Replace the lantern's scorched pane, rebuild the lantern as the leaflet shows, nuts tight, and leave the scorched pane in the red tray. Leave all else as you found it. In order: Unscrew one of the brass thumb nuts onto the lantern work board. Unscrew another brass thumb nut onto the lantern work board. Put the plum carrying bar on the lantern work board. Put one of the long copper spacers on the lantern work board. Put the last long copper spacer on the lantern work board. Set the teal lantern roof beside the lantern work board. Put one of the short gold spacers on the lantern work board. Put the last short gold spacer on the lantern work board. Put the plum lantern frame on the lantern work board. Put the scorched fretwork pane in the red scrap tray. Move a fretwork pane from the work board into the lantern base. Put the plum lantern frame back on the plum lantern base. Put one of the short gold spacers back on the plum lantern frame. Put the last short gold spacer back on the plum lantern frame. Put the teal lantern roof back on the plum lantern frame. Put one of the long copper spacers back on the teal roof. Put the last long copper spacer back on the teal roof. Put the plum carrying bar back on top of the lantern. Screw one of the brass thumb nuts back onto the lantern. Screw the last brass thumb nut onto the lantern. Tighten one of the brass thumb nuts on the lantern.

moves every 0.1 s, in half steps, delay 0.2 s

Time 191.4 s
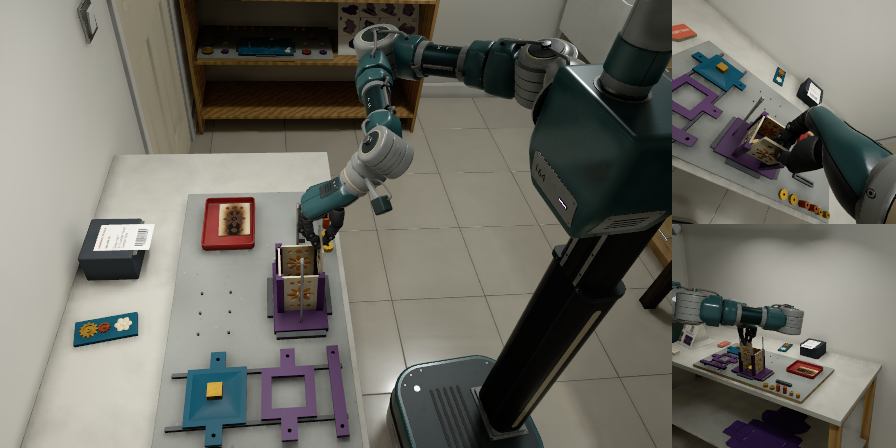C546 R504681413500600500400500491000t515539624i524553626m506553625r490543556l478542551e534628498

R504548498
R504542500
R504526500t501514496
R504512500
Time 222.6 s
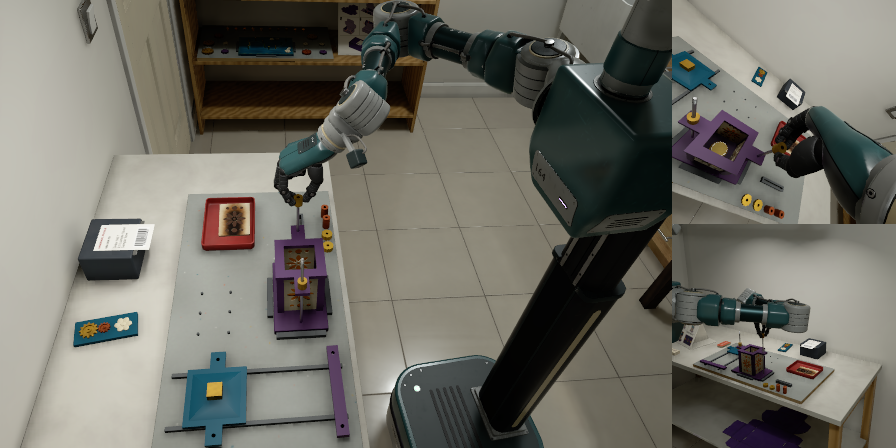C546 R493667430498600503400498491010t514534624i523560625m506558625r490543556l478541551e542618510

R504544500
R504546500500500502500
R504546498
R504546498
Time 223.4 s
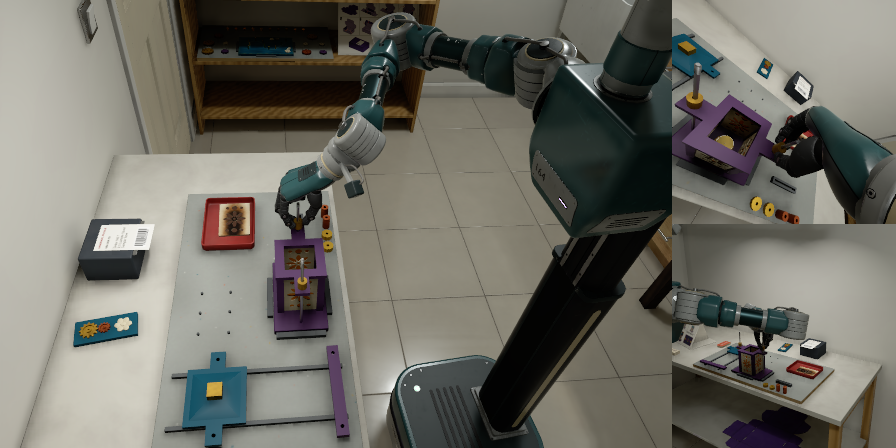C546 R493685430497600504400498491010t514534624i523560625m506558625r490543556l478541551e543626509

hold
hold
hold
Rt500503499i500498499m500499499
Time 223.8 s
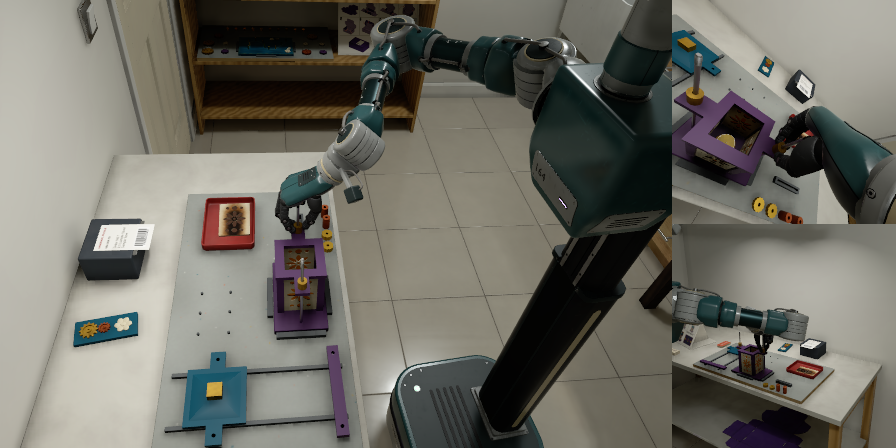C546 R493686430497600503400497491010t514534624i523560625m506558625r490543556l478541551e543627509

Rt500501500i500499500m500499500
Rt500499500i500501500m500501500
Rt500498500i500502500m500502500
Rt500498500i500503500m500503500
Rt500498500
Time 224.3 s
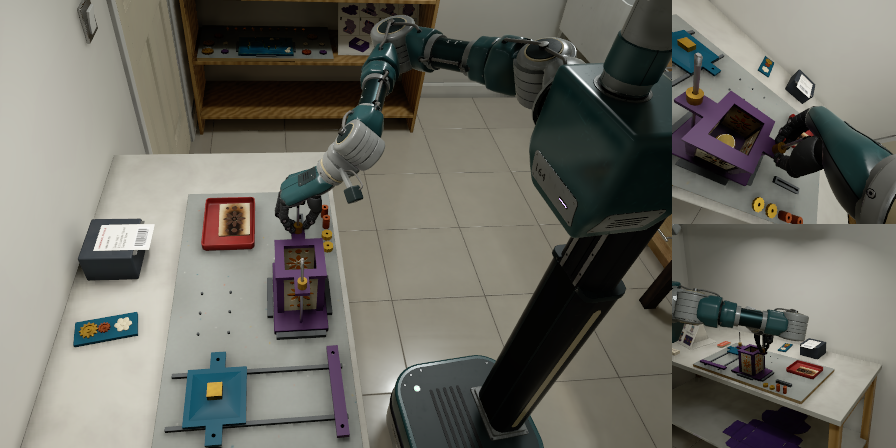C546 R493686430497600503400497491013t514532624i524561625m506559625r490543556l478541551e543627509

Rm500504500r500499502l500500501
Rt501499500
R504490498t501495500i500505500m500507500r500498506l501498505e500490504
R504476498t501492500i500507500m500507500r500500504l500499503e498482504
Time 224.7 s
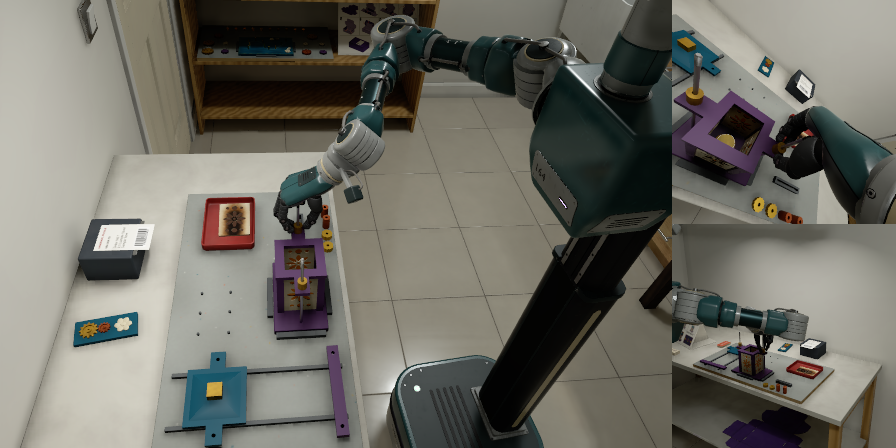C546 R493686430497600503400497491018t514530624i524563625m506563625r490542558l478541552e543627509

R499460494r500499503l501498504
R497450486r500500502l501499503
R487452465r500500502
R476466440i500501500r500500502l500500502
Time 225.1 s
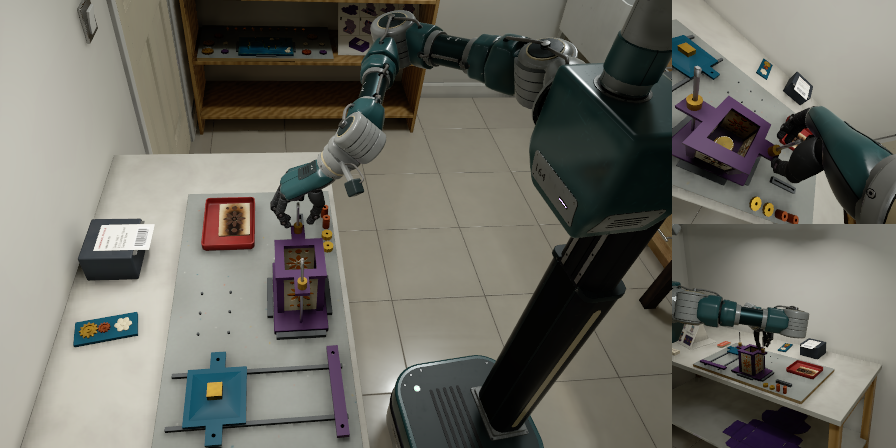C546 R493679429497600503400497491032t515523624i524570625m506570625r490541562l479539557e542623509

R466486419m501501500r500500502
R461504407498500498500l500500502
R461518403r500500502e448518417
R461528405e453520412
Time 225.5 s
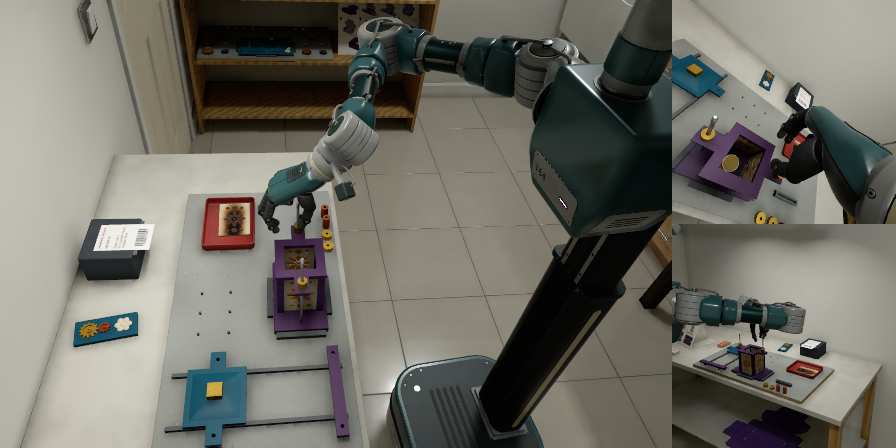C546 R486676414498600503400498491033t515523624i524571625m506571625r490541565l478539559e532625496

R461534405e459520411
R461538407e467524411
R461540407498498500500e473522410
R463544409
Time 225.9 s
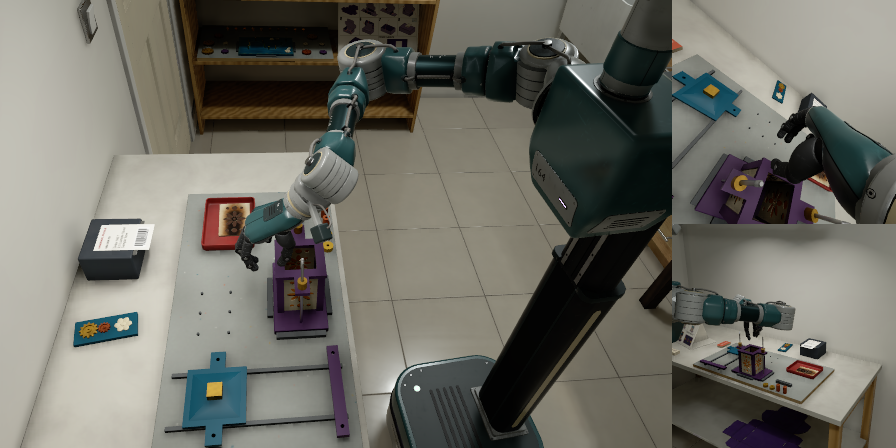C546 R478682395499600502400499491033t515523624i524571625m507571625r490541566l479539560e523629477

R463546411498500500500
R463548411
R462550413496500502500
R462552413
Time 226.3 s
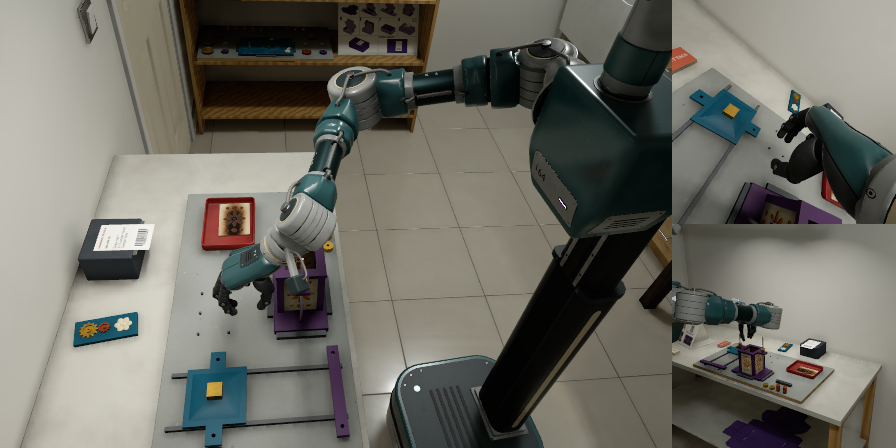C546 R471690379500600502400500491033t515523624i524571625m507571625r490541566l479539560e521633463

R464554417498500500500
R466552421498500500500e516514392
R474548434
R481540454498500502500
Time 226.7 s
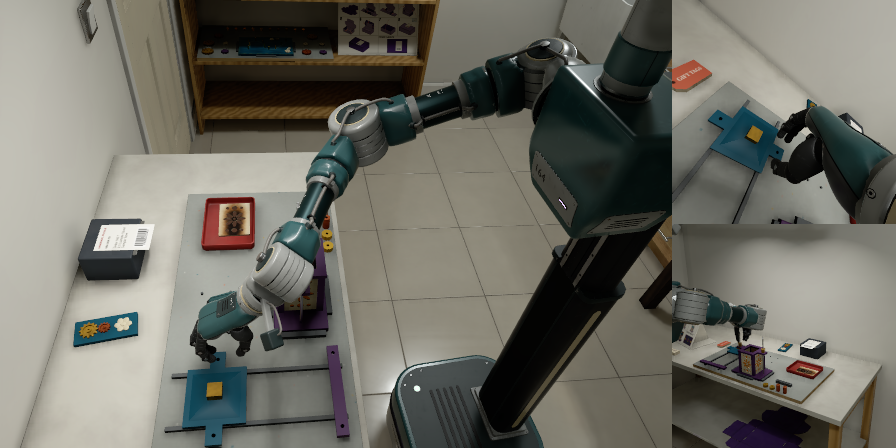C546 R463702360501600500400501491033t515523624i524571625m507571625r490541566l479539560e523639437

R490530475
R495516490
R500508500
hold
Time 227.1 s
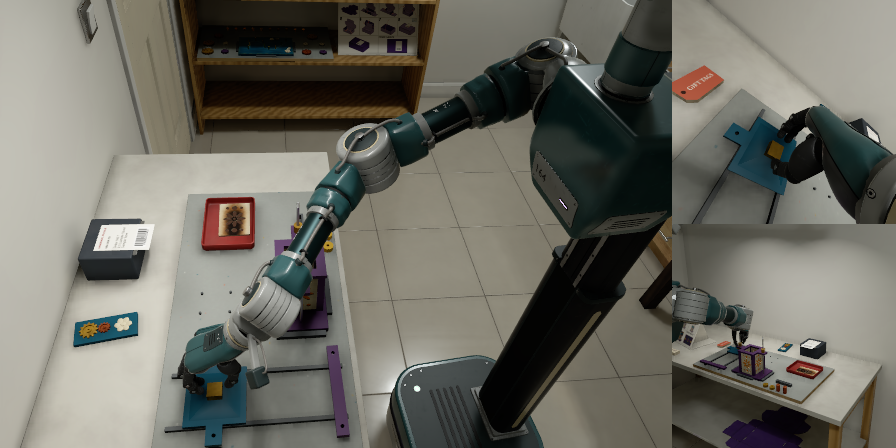C546 R459708353500600500400500490033t515523624i524571625m507571625r490541566l479539560e526640426

R502502502
hold
hold
hold
R502506500
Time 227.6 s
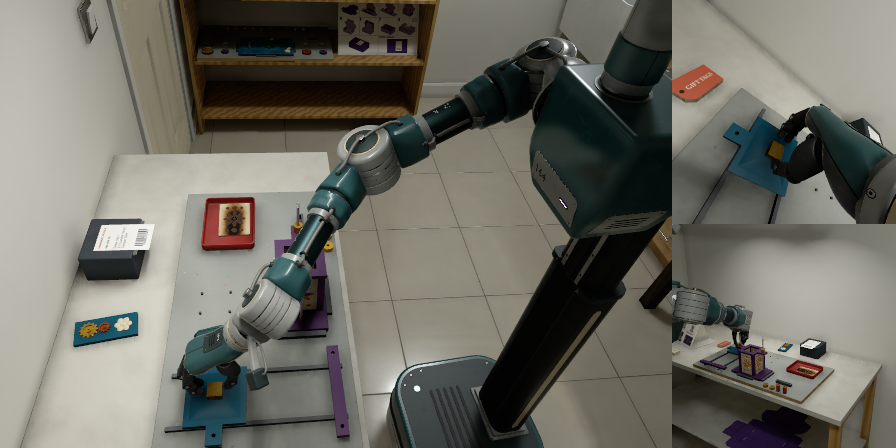C546 R459709353500600499400500491033t515523624i524571625m507571625r490541566l479539560e526641426

R502514500
R502518500
R502516500t500502500i500498500m500498500
R502512500t500504500i500496500m500495500
R504508500
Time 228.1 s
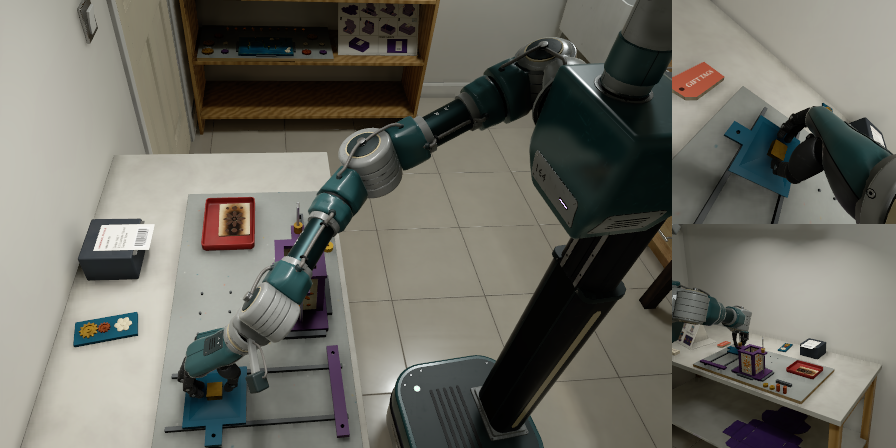C546 R459712354500600499400500491033t515523624i524571625m507571625r490541566l479539560e527642425

Rt500503500i500496500m500495500
Rt500503500i500496500m500496500
hold
Rt501505499m499497499r500500499l500500499
